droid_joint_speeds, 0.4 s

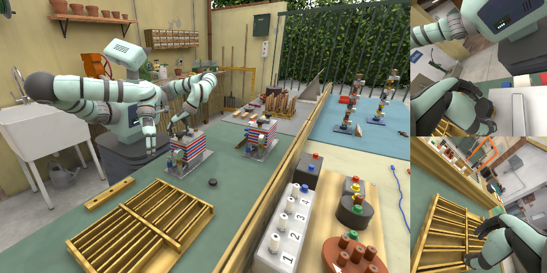R joints 139 77 -108 123 -137 115 -113, 495 -264 206, -6 -13 -99, 77 -64 4, 38, tips 12 14 104, 20 64 105, 5 65 105. L joints 119 35 -84 81 -63 88 83, 452 -65 178, 0 1 -100, 71 70 1, 50, tips 13 -7 104, 20 -70 105, 5 -70 105. Torso joints 149. Base. Camera 989 -634 537, -52 74 -44, 83 56 -3

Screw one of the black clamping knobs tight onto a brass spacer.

[0.00, 0.01, 0.00, 0.00, 0.00, 0.00, 0.00, 0.53, 0.000, 0.000, 0.000, 0.000, 0.000, 0.000, 0.000, 0.000, 0.000, 0.20, 0.42, -0.23, 0.78, -0.15, -1.33, 2.25, 0.38, 0.000, 0.000, 0.000, 0.000, 0.000, 0.000, 0.000, 0.000, 0.000, 0.000, 0.000, 0.000, 0.000]
